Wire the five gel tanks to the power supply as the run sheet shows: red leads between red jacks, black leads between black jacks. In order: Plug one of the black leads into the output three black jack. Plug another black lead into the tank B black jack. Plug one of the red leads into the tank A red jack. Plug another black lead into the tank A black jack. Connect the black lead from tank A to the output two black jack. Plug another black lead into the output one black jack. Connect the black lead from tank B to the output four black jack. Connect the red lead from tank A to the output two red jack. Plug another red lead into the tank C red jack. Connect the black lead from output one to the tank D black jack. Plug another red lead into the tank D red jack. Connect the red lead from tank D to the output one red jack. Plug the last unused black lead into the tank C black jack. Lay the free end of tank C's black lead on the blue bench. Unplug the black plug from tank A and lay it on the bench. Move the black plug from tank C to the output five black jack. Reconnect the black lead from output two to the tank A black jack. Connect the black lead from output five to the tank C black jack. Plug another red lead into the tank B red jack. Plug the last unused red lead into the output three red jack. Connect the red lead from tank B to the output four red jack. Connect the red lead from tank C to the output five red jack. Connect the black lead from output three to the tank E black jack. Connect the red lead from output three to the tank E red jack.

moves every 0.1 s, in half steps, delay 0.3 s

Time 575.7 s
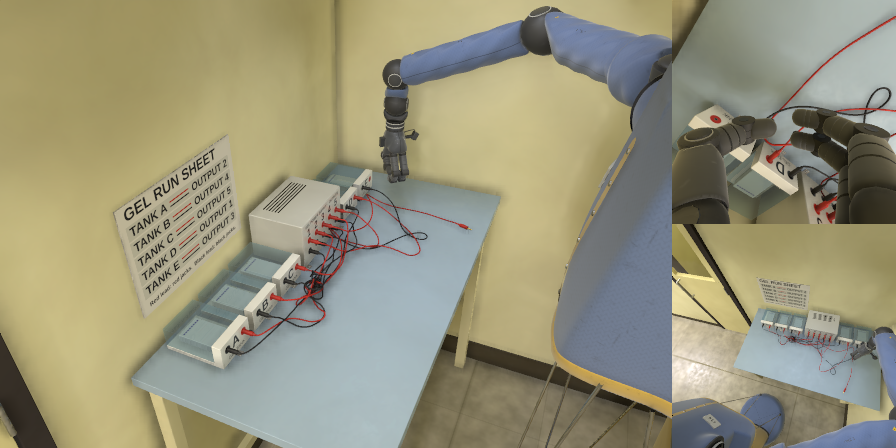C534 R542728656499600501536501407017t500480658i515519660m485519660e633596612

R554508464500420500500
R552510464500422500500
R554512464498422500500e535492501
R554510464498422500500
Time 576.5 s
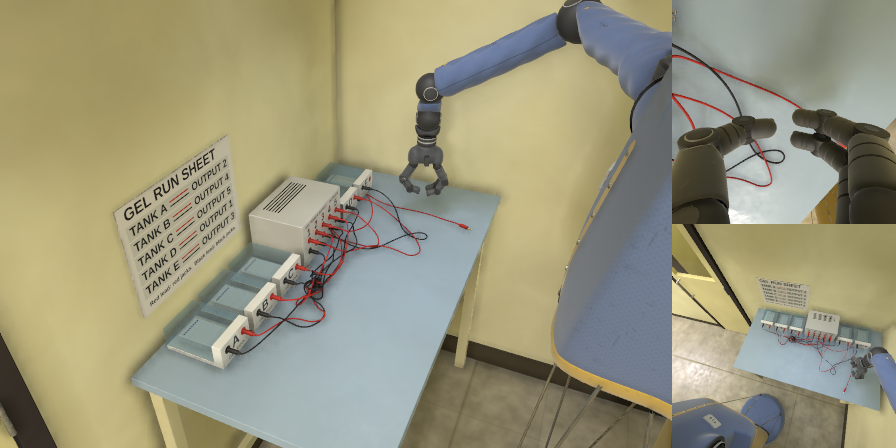C534 R566734641500600500600500502017t500480658i515519660m485519660e655590612

R578518451500436500500e574516487
R573518454500462500500e562506488
R555522460498484500500
R529530477498496500500
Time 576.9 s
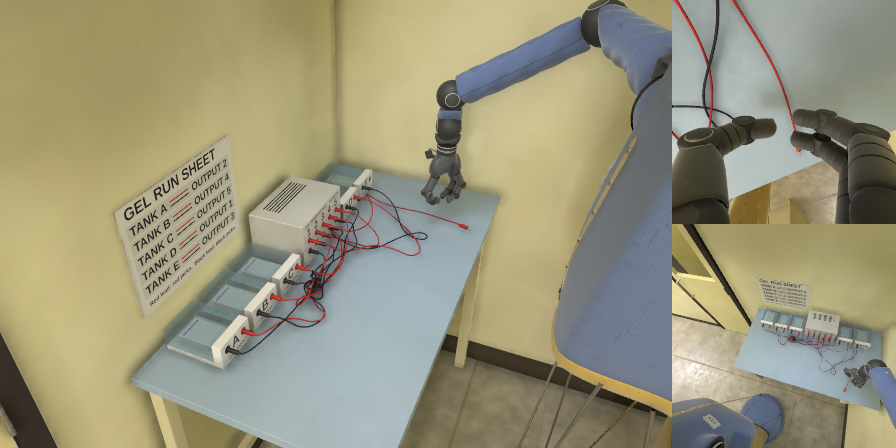C534 R581738631500600500581500559017t500480658i515519660m485519660e672593610

R507528493
R500514498
hold
hold
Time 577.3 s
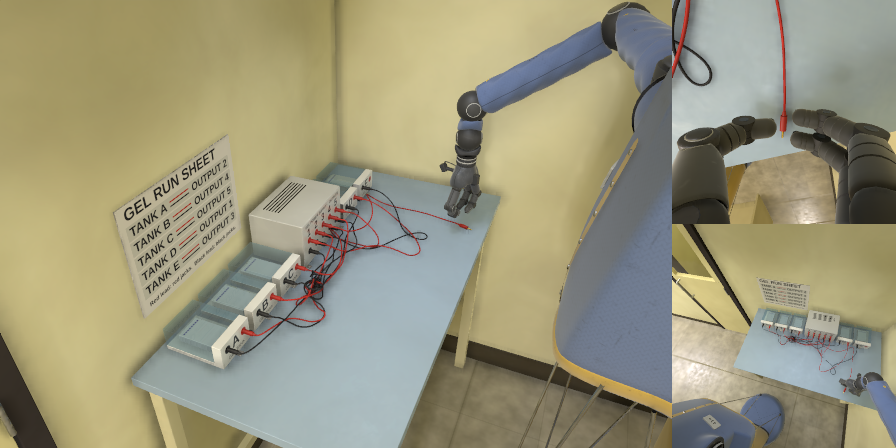C534 R593744624500600500569500573017t500480658i515519660m485519660e681595609

R503496496
hold
hold
hold
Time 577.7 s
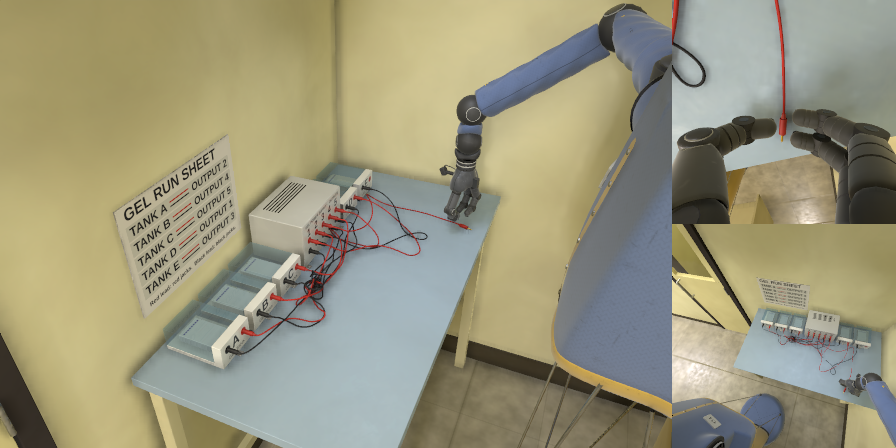C534 R593746624500600500569500572017t500480658i515519660m485519660e681596609

hold
hold
R499496496
hold
